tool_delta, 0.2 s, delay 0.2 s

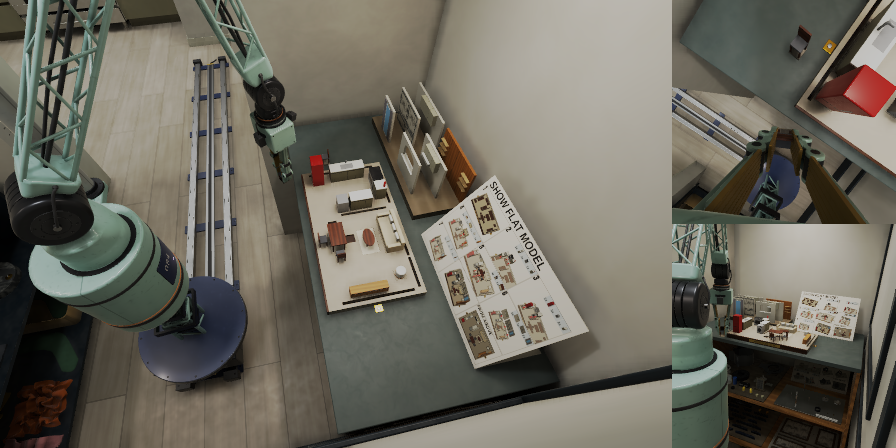R -194 880 775, 1 100 1, 62 1 -78, 25. Base. Camera 949, -1 84 54, 100 1 0

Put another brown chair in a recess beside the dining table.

R475587492500498448490 B500500500
